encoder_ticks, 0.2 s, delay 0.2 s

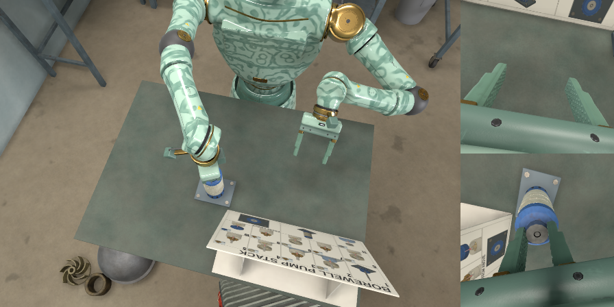R joints 128 -4 -120 35 -88 114 60, 653 -51 1003, -1 0 -100, -90 -44 1, 27. L joints 67 56 -47 143 79 -114 -79, 509 219 929, 71 -6 -70, -8 -100 1, 78. Torso joints 197. Base. Camera 926 101 1821, -38 -12 -92, -24 97 -3
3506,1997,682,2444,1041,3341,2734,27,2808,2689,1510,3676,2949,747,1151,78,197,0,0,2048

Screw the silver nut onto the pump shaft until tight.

3503,1992,679,2434,1039,3349,3208,0,2807,2689,1511,3675,2949,748,1150,78,197,0,0,2048
